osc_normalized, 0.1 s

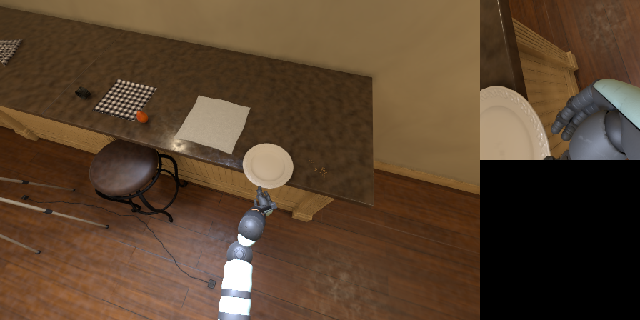R 544 -40 198, 92 20 -34, -17 -56 -81, 27, tips 15 26 124, 22 68 125, 5 68 125, -13 70 122, -33 71 109. Base. Head 9 62. Camera 264 10 979, 47 7 -88, 15 -99 0

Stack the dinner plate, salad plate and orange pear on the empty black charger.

[0.001, 0.000, -0.020, 0.139, -0.048, -0.186, 0.38, 0.000, 0.000, 0.000, 0.000, 0.000, 0.000, 0.000, 0.000, 0.000, 0.000, 0.000, 0.000, 0.000, 0.000, 0.000, 0.000, 0.000, 0.000, 0.000, 0.000]
